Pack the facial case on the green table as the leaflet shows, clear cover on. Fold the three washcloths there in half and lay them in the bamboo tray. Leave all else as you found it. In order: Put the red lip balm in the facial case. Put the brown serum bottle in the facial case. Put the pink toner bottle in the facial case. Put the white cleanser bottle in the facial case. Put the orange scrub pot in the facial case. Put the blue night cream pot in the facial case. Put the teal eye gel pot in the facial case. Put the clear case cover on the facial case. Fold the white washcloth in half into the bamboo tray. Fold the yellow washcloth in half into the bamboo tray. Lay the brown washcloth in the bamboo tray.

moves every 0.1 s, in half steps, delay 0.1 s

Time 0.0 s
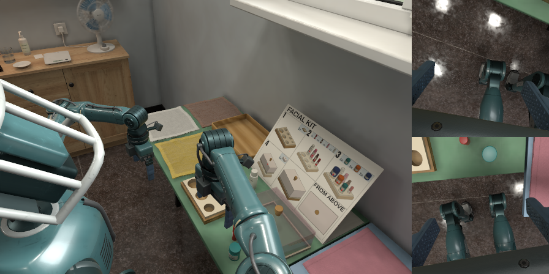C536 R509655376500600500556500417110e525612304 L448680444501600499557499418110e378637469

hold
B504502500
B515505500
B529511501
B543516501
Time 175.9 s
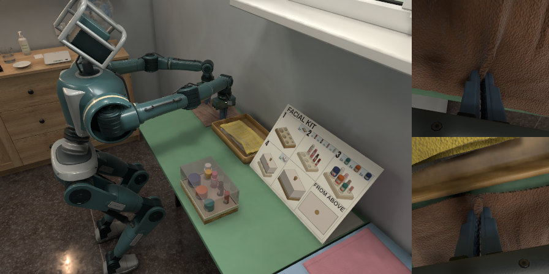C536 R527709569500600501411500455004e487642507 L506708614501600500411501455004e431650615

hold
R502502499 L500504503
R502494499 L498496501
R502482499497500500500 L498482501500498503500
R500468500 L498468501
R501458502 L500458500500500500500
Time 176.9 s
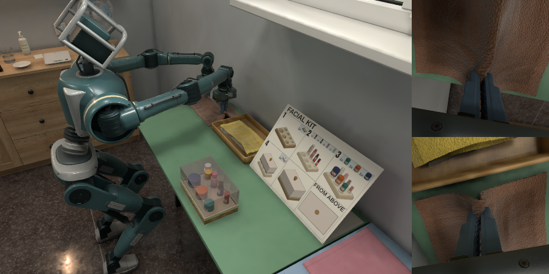C536 R527697569501600500411501455004e487636506 L506696614501600501411501455004e431645616

R500456500 L497456500502500496500
R503454500502500496500 L497456500503500495500
R503454500503500495500 L500454500503500495500
R503454500505500493500 L501454502503500495500e490472506
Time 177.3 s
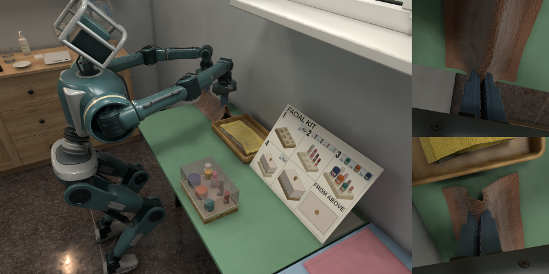C536 R527688570504600501411504455004e487631505 L506687613504600502411504455004e429641618

R500456500503500492500 L501456502503498492500
R500456500505500490500 L500456500505498490500
R500454500505500490500 L500456500505500490500
R500454500505500490500 L501454502505500490500
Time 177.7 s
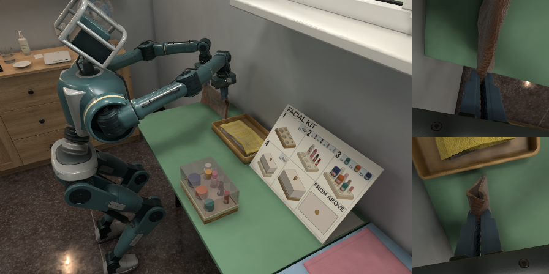C536 R528678570510599504411511455004e487624501 L506677613509599505411511455004e427636620

R500456500503500492500 L501456502503500492500
R500458500503500492500 L500458500503500492500
R500462500503500492500 L502462499505500493500
R500468500505500493500 L501468502505500493500
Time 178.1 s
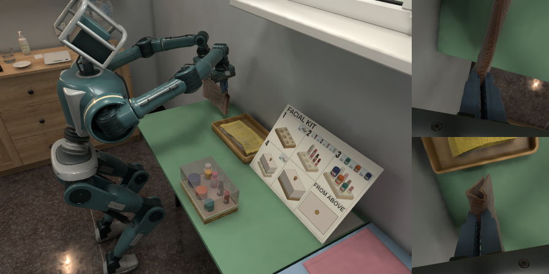C536 R528669570516599507412517456004e487619498 L506668614515599507412517455004e426632621

R499480498503500495500 L500478500503500495500
R500490500 L500490500
R500496500
hold
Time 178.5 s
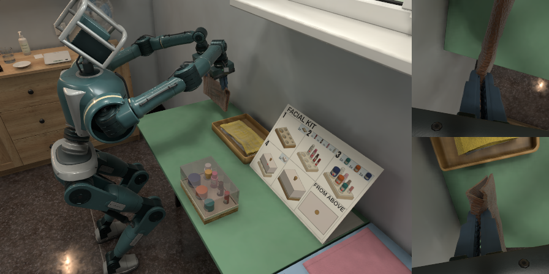C536 R527665570519598509413521456004e487616496 L506664613518598509413520456004e425630621

hold
hold
hold
hold
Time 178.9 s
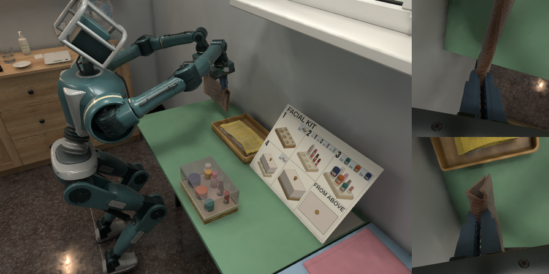C536 R527665570518598509413520456004e487616496 L506664613518598509413520456004e425630621

B500498500
B500494500
B500488500
B500481500
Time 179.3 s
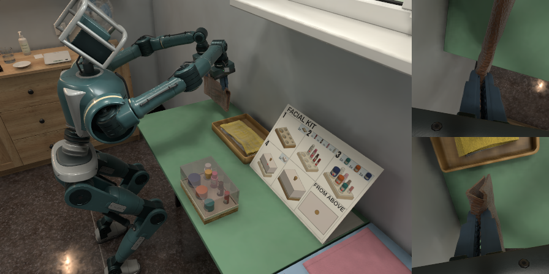C536 R528665568519598509413520456004e487616495 L506664612518598509413520456004e425630620

B500475500
B500470500
B500467500
B500464500
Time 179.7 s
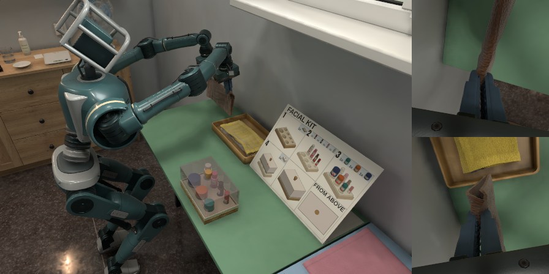C536 R533665559518598509413520456004e491616487 L511665603518598509413520456004e429630612

B500464500
B500465500
B500469500
B500473500
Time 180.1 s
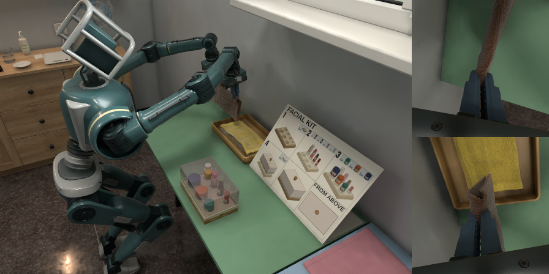C536 R540665545518598509413520456004e498616474 L518664589518598509413520456004e436630599

B500478500
B500483500
B500490500
hold
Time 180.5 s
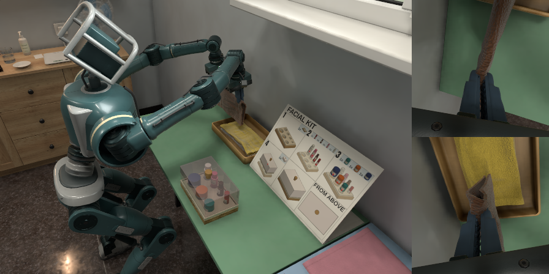C536 R543665538518598509413520456004e502616465 L522664581518598509413520456004e440630590

L500500503
hold
hold
hold
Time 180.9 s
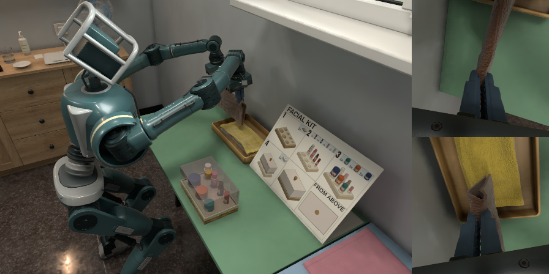C536 R543665538518598509413520456004e503616464 L522664581518598509413520456004e441630589

hold
R506498492500500497500 L506498492502500499500
R514496483502500496500 L514496483502500496500
R523496472505500493500 L525496471503500492500
R531496465506500492500 L531496462505500490500
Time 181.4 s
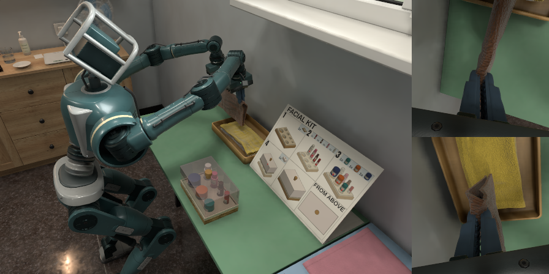C536 R545665536520598509413522456004e503615462 L523664580519598510413521456004e442629588

R537496460506500489500 L536496456506500489500
R541496456506500489500 L540496455507500486500
R544498456506500489500 L543498455507500486500
R545498458505500488500 L543500455505500488500
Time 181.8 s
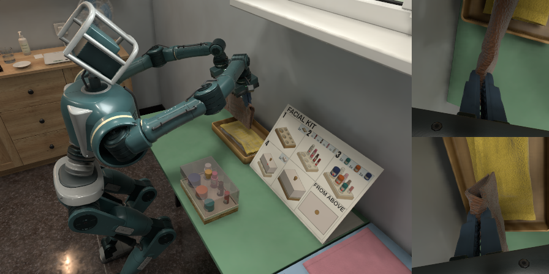C536 R552664528526596513415529457004e506614452 L530663571526596513415529457004e446629583

R547502456505500488500 L547502454506500489500
R550504457506500489500 L550504454505500488500
R553508457506500489500 L554508456505500488500
R552510463505500490500 L554510461505502488500
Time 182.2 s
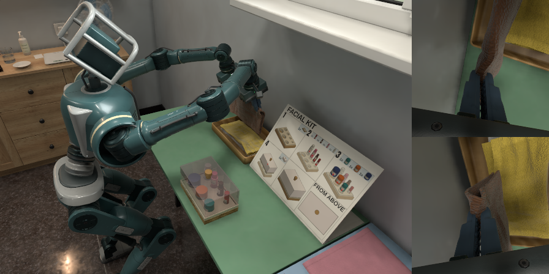C536 R562665519534593517417538458004e509615443 L540664562533593517417537458004e452629574

R550512472504502489500 L550512469506502489500
R548514482505502488500 L547514481505500490500
R543520494506500489500 L544520493505500490500
R541524504506500492500 L542524503505500490500
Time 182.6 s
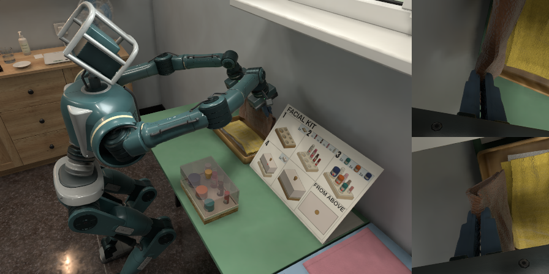C536 R572667513540589520420545460004e510618438 L551666555540590520420545460004e458631563

R533522511503500495500 L533524508503500492500
R525516510502500493500 L525520510502500493500
R512508505 L514510507
R504504502
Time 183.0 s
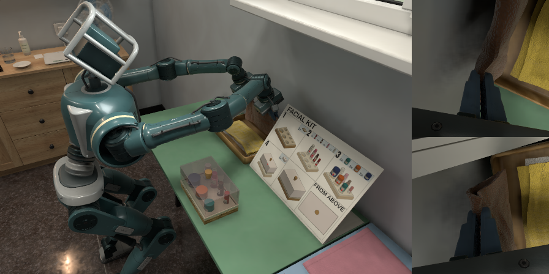C536 R579672514544587522422550461004e511622440 L558671557544587522422550461004e460634557

hold
hold
hold
hold
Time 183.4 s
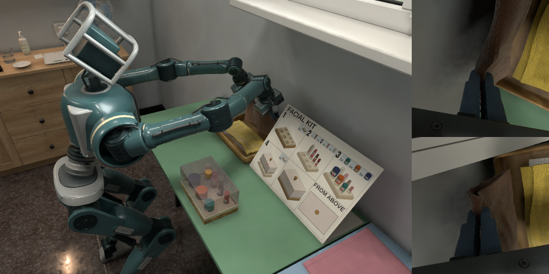C536 R580672514545586522423550461004e511622440 L558671557545587522423550461004e460635556

hold
hold
hold
hold
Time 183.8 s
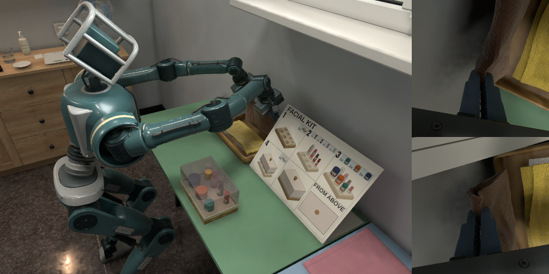C536 R580672514545586522423550461004e511622440 L558671557545587522423550461004e460634556

hold
hold
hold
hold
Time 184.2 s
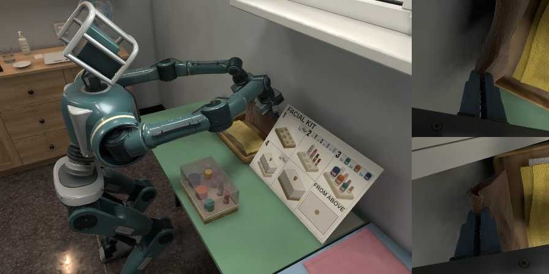C536 R580672514545586522423550461004e511622440 L558671557545587522423550461004e460634556

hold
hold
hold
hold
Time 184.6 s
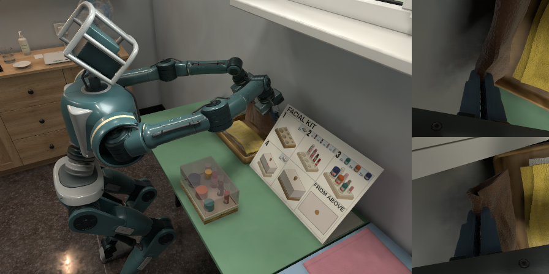C536 R580672514545586522423550461004e511622440 L558671557545587522423550461004e460634556

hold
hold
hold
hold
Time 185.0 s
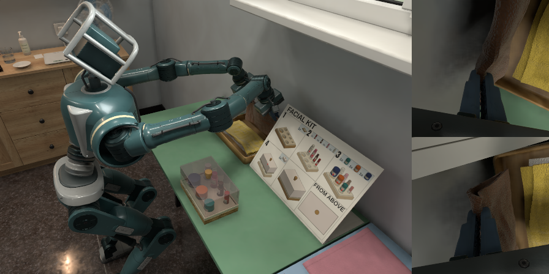C536 R580672514545586522423550461004e511622440 L558671557545587522423550461004e460634556

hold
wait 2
L500500500
R496502498 L497502500
R493506498 L493506498
